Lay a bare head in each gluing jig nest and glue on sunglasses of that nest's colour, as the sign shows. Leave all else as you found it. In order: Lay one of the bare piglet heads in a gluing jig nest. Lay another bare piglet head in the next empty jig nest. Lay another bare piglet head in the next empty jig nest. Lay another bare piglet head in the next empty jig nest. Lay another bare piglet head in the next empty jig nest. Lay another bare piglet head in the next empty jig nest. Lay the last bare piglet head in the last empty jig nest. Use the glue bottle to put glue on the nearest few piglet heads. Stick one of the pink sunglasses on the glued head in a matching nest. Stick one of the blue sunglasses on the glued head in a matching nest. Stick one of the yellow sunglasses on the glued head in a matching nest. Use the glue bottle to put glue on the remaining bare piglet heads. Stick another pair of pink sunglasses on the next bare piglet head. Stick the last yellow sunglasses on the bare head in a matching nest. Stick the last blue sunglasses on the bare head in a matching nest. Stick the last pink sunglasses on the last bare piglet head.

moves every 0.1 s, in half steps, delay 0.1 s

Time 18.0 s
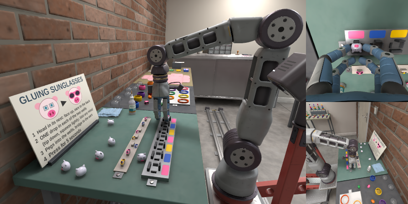C519 R512578423508600498482499402028t518478646i518522647m482512644r482488643e594494396

Rm500509502r500491503
R500498500
R500486500t500498501i500502500m500507502r500493502
R496464499500504506500t500497500i500504500m500507501r500494501
R484444496494516509500t500497500
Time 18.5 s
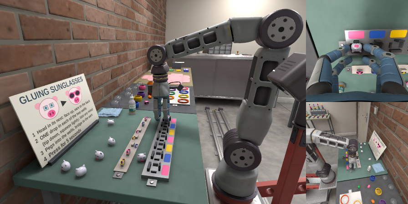C519 R512577423508600498482499402032t518476646i518524647m482522646r482478646e594494396

R456432491481540510500r500497500
R425436488467562506500r500498500
R408450487458574498500
R402468487451574489500
R401484489448568479500
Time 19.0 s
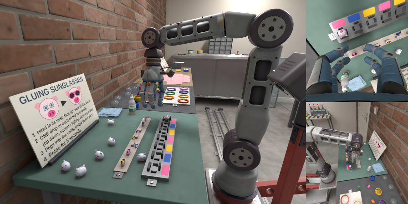C519 R499562420499598478447481417038t518473647i518527647m482527646r482473647e587493398

R402494491446564474500
R402504493443558469500
R403514496443554465500
R402528498443548458500
R410540499446540457500
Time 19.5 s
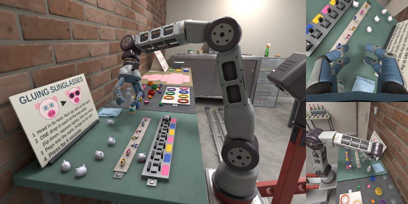C519 R476560417498581441411472465038t518473647i518527647m482527646r482473647e558498413

R429556500453530460500
R452558501466518467500
R474542500480510479500
R491522501
R500506500
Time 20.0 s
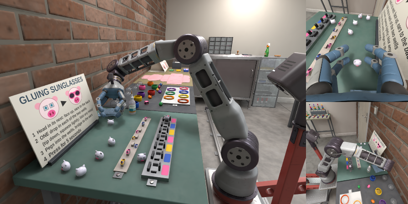C519 R458571416502552415400500497038t518473647i518527647m482527646r482473647e536510426

R500504500500500500500
hold
hold
hold
hold
hold
